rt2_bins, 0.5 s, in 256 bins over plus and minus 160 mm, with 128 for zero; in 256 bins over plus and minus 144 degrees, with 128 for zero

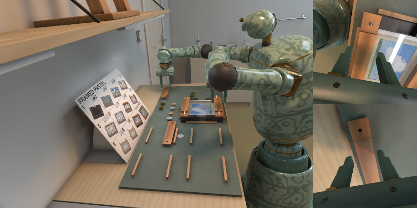R 669 -224 51, 2 2 -100, -100 -1 -2, 45. L 354 131 95, -1 0 -100, 100 0 -1, 45. Base. Camera 414 1149 531, 22 -89 -40, -98 -19 -10

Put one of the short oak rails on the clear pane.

0 128 130 109 128 128 128 150 128 128 128 128 128 128 150 128 128 128
